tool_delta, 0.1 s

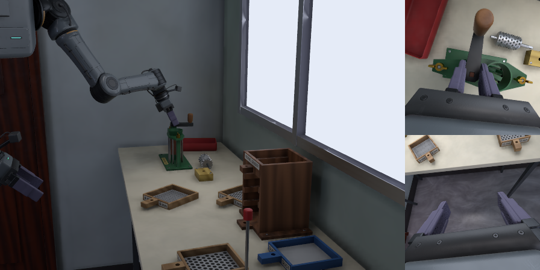R -450 418 1127, 70 67 25, 34 0 -94, 94. L -130 419 2028, 41 91 10, 24 0 -97, 27. Base. Camera 1408, 0 23 97, 100 0 0

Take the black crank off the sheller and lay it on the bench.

L500500499500501500473 B500500500
